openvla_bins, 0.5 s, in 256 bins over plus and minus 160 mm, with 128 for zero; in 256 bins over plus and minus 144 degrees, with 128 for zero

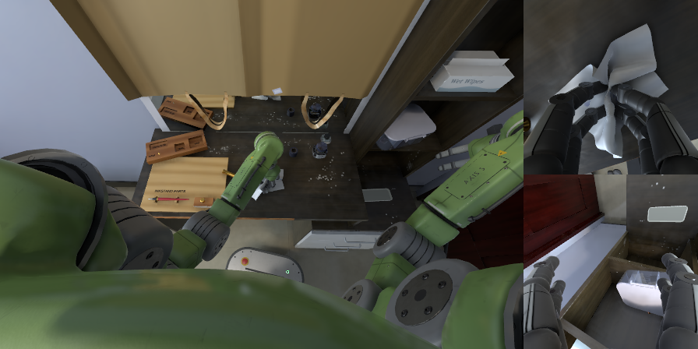R 597 -46 561, 46 11 88, -88 13 45, 126, tips 18 -74 147, 18 74 147, -18 74 147, -18 -74 147. L 21 27 837, 0 45 89, 86 46 -23, 0, tips 18 3 146, 18 -11 147, -18 -7 146, -18 7 147. Base. Camera 775, 0 -45 -89

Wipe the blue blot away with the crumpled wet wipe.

128 128 128 128 128 128 255 128 128 128 128 128 128 128 128 128 128 128 128 121 130 127 128 128 128 0 128 128 128 128 128 128 128 128 128 128 128 128 128 128 128
